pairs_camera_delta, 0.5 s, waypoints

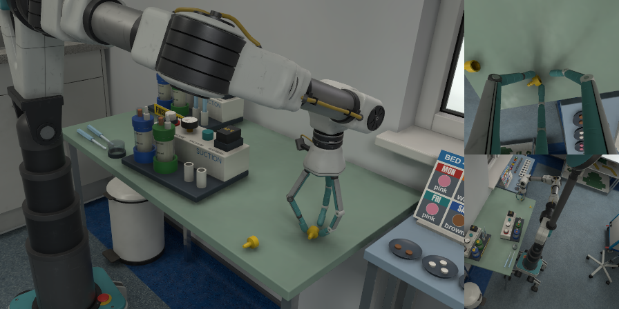R 185 161 1002, -3 90 44, 100 2 3, 32, tips 0 -22 199, 23 14 200, -16 9 197. Base. Camera 1394, 3 -90 -44

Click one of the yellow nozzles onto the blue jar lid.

grip=-18 thumb thumb_x=+0 thumb_y=+8 thumb_z=-1 index index_x=+0 index_y=+0 index_z=+0 middle middle_x=+9 middle_y=-6 middle_z=-3 | base forward=+0 left=+0 turn_left=+0.0
